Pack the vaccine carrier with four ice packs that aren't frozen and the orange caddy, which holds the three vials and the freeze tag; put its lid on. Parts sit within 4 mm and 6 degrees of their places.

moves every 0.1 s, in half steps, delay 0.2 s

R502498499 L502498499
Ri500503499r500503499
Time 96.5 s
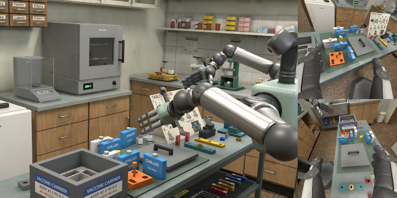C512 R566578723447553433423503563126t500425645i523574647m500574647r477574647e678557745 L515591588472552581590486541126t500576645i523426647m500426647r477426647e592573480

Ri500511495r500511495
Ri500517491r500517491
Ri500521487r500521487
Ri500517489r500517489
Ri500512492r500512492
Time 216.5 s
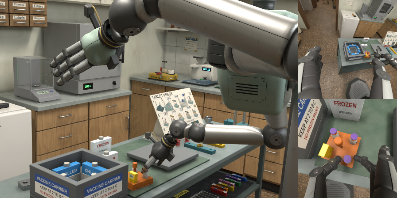C512 R503649611448582524539498592034t500474645i523589640m500525646r477591639e620596573 L465527471455552573580486559126t500576645i523426647m500426647r477426647e562509382

R502476500i500505496e501500502
Ri500504497e500500502
R501498502i500504496r500504497
Rr500504497
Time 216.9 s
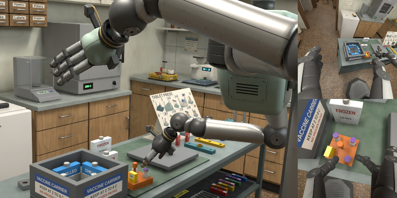C512 R504643611448582524539498592042t500469645i523598634m500529646r477596635e621596573 L465527471455552573580486559126t500576645i523426647m500426647r477426647e562509382

Ri500503497m500501501r500506495
Rt500494502i500499501m500507502r500501499
Rt500479505i500489509m500521504r500492506
Rt500465503i500479514m500535502r500484511
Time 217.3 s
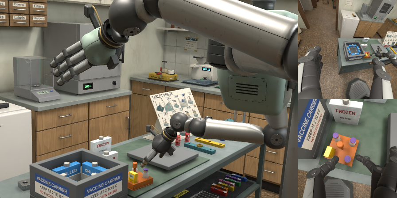C512 R504643611448582524539498592043t500469645i523601630m500530647r477600632e621596573 L465527471455552573580486559126t500576645i523426647m500426647r477426647e562509382

Rt500465499i500476514m500536498r500478512
Rt500471496m500523497
Ri500490504m500514496r500491503
Rt500490497r500497501
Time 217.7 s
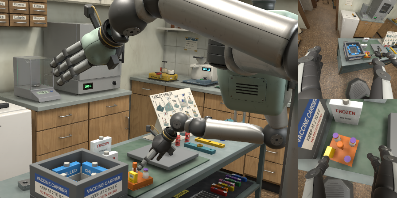C512 R504643611448582524539498592110t500437648i523580644m500565649r477580645e621596573 L465527471455552573580486559126t500576645i523426647m500426647r477426647e562509382

Rt500496498m500504499
R502498500498502500500t500500499i500498500m500498500r500497500
R500486502498508500500t500504499i500494500m500494500r500494500
R496474501499514498500t500508500i500492500m500490500r500491500
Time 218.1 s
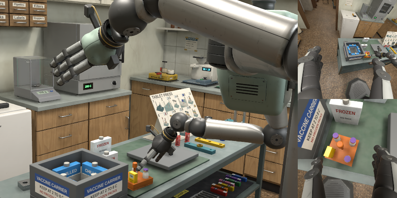C512 R504643611448582524539498592126t500425645i523574646m500574646r477575647e621596573 L465527471455552573580486559126t500576645i523426647m500426647r477426647e562509382

R492476500497520497500t500510500i500490500m500490500r500490500
R490484500497526495500t500511500i500490500m500489500r500490500
R490490500495528495500t500509500i500489500m500489500r500490500
R491492502495528495500t500507500i500489500m500489500r500489500
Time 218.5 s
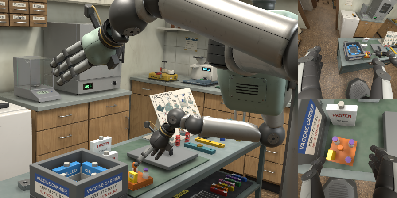C512 R503639611452583527548499588114t500432645i523566647m500564647r477565647e618597579 L465527471455552573580486559126t500576645i523426647m500426647r477426647e562509382

R490494500495528495500t500506500i500488500m500489500r500489500
R491494502495530495500t500506500i500488500m500489500r500489500
R491494502495530495500t500507499i500488500m500488500r500489499
R491496502495528495500t500508499i500489500m500488500r500489500
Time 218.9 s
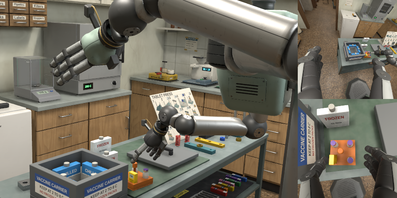C512 R500638612464586535567499574090t500442646i523551647m500550647r477551647e607595597 L464527471455552573580486559126t500576645i523426647m500426647r477426647e562509382

R492498500495526497500t500509499i500488500m500488500r500489500
R493496502495528497500t500510500i500488500m500488500r500489500
R494496501493526496500t500510500i500494500m500495500r500489500
R491496502494526499500t500510500i500495500m500495500r500495500e469486511
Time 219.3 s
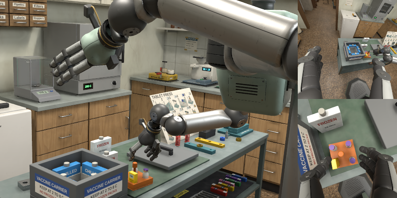C512 R498637612475588539582498558068t500450645i523537647m500536647r477538647e592589612 L464527471455552573580486559126t500576645i523426647m500426647r477426647e562509382

R492498500494526499500t500510500i500496500r500496500
R494500501495524497500t500511500r500498500
R494498499494522499500t500501500i500499500
R494498501494522499500t500504499i500497499m500497499r500496499
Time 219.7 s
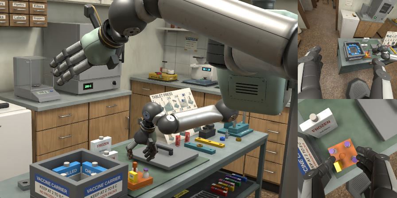C512 R497637613484590540592498540051t500461645i523530647m500530647r477531647e584585616 L465527471455552573580486559126t500576645i523426647m500426647r477426647e563509382

R494500501494522499500t500502500i500499500m500499500r500499500
R494498501494520501500t500505500e484502490
R494498501496520501500t500501500
R496500501496520499500t500505500i500498500m500498500r500498500
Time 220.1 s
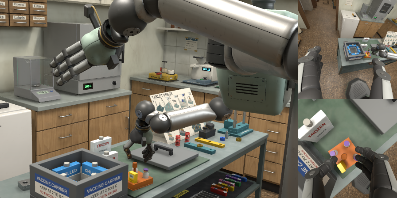C512 R495637613492592538597499524045t500465645i523528646m500528646r477528646e577583615 L464527471455552573580486559126t500576645i523426647m500426647r477426647e563509382

R496498501496518499500t500502500i500501500m500501500r500501500
R496498501496516501500t500503500i500499500m500499500r500499500
R498500501498512501500t500501500i500501500m500501500r500501500
R500500500498510500500
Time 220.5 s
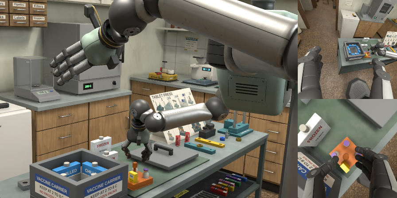C512 R493637613497593536600499510042t500469645i523528647m500528647r477528647e573583614 L464527471455552573580486559126t500576645i523426647m500426647r477426647e563509382

R500498500498508500500
R500498502498506501500
hold
R502500500500504500500
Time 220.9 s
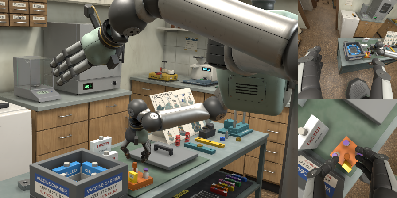C512 R492637613500594535600499503042t500469645i523529647m500529647r477529647e571582613 L464527471455552573580486559126t500576645i523426647m500426647r477426647e563509382

hold
hold
R502498500
hold
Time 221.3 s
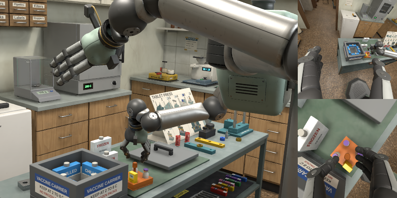C512 R492637613501594535600499500042t500469645i523529647m500529647r477529647e570582612 L464527471455552573580486559126t500576645i523426647m500426647r477426647e563509382

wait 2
R502512500t500503500i500496500m500496500r500496500
R502526499t500505500i500495500m500495500r500495500
R500528498500498500500i500495500m500495500r500495500
R500524498t500505500i500495500m500495500r500495500
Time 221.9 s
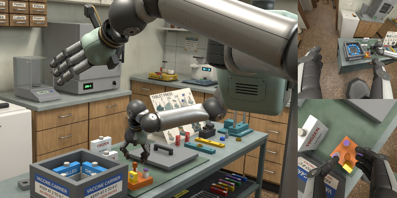C512 R492639613501594535600499500039t500470645i523527647m500527647r477527647e570583611 L464527471455552573580486559126t500576645i523426647m500426647r477426647e563509382

R502520499t500505500i500495500m500495500r500495500
R504518501t500505500i500495500m500495500r500495500
R502512500t500505500i500495500m500495500r500495500
R501508502t500505500i500495500m500495500r500495500
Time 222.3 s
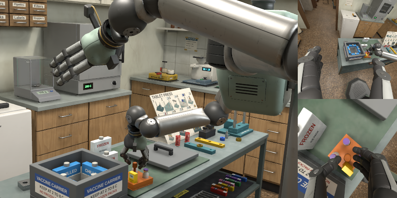C512 R492644612500594535600499501028t500476645i523521647m500521647r477521647e571586605 L464527471455552573580486559126t500576645i523426647m500426647r477426647e563509382

Rt500505500i500495500m500495500r500495500
Rt500505500i500495500m500495500r500495500
Rt500505500i500495500m500499500r500495500
Rt500499500i500495500r500495500
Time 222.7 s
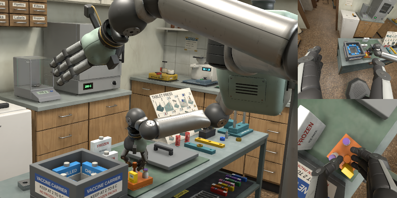C512 R492646612500594535600499501018t500481645i523516647m500517647r477516647e571587603 L464527471455552573580486559126t500576645i523426647m500426647r477426647e563509382

Rt500499500i500495500r500495500
Ri500495500r500495500
Ri500495500r500495500
Ri500495500r500495500
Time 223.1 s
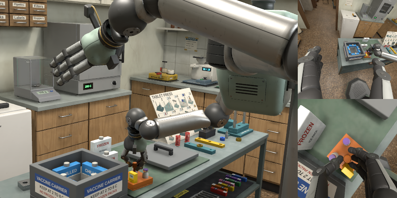C512 R492646612500594535600499501018t500481645i523510647m500517647r477510647e571587603 L464527471455552573580486559126t500576645i523426647m500426647r477426647e563509382

Rt500507498i500498499m500496499r500498499
Rt500513495i500496497m500493497r500496497
Rt500517493i500495497m500490497r500495497
Rm500490496
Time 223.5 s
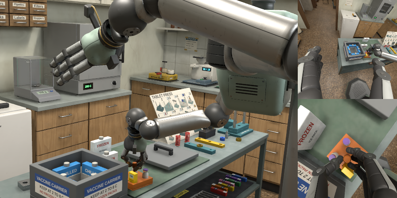C512 R492646612500594535600499501017t500482645i523506646m500516647r477506646e571587603 L464527471455552573580486559126t500576645i523426647m500426647r477426647e563509382

Rt500513495i500496499m500487496r500496499
Rm500486495
Rm500485495
hold
R502494500
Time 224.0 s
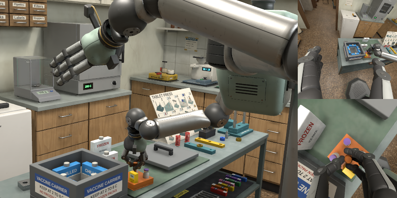C512 R492646612500594535600499501014t500486644i523500644m500518647r477500644e571587603 L464527471455552573580486559126t500576645i523426647m500426647r477426647e563509382

R502472500
R502444500
R500418502m500483494r500499499
R500404502498498500500
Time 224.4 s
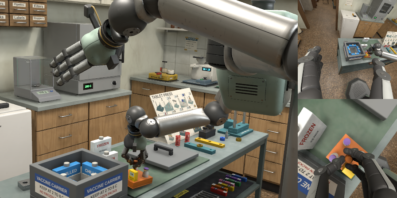C512 R492642612500594535600499501014t500486644i523500644m500519648r477500644e571586605 L464527471455552573580486559126t500576645i523426647m500426647r477426647e563509382

R492408500498496500500e495474538
R484420496498494500500e507504498
R475424494500490500500e505520470
R456420493502484500500e485520453
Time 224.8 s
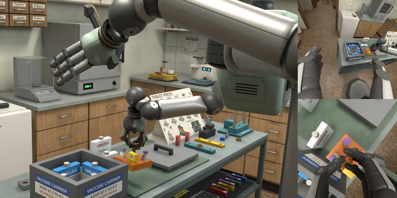C512 R490624612500594534600499503014t500487644i523500644m500519648r477499643e569578618 L464527472456552573580486559126t500576645i523426647m500426647r477426647e563509382

R436426491500478498500e458510443
R418440488500470498500e439494448
R409460486500466500500
R405476485502466500500
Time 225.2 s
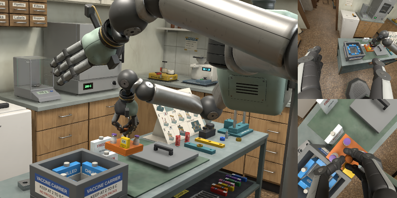C512 R478607610496594534598498517014t500487644i523500644m500519648r477499643e565581609 L465527471455552573580486559126t500576645i523426647m500426647r477426647e563509382

R403484485502464500500
R403490483502462500500
R412494483502464500500
R420494481502462500500
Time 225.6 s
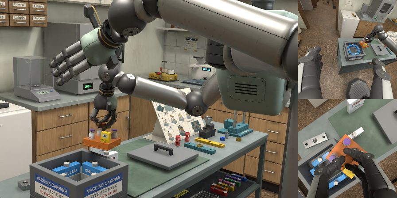C512 R455603606488594532590497543014t500487644i523500644m500519648r477499643e550575600 L464527471455552573580486559126t500576645i523426647m500426647r477426647e563509382

R429494479500462500500
R442494478500464502500
R452494476501464502500
R465496475502464500500
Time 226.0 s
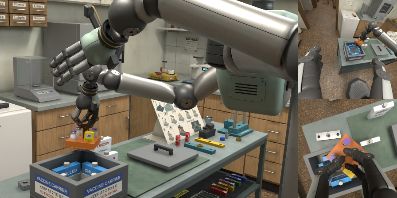C512 R438603601481594528575495566014t500487644i523500644m500519648r477499643e539568591 L464527471455552573580486559126t500576645i523426647m500426647r477426647e563509382

R474494473502462500500t500510496i500499499m500482493
R488496472502464500500
R500496473502466500500
R510496469502464500500
